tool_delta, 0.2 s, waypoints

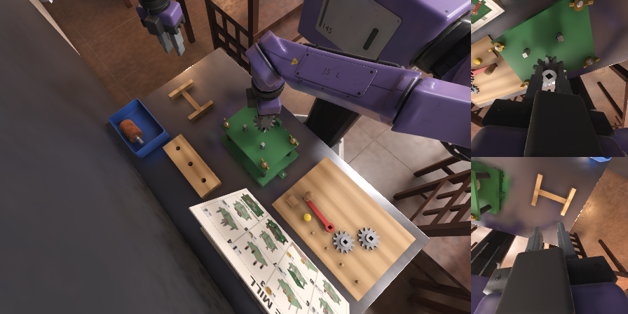R -202 474 505, 0 100 -1, -94 1 35, 28. L 44 540 313, 1 100 0, -9 0 100, 25. Base. Camera 736, -6 93 35, 100 6 0

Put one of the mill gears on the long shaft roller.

R500500500 L500500506500500500475 B500500500
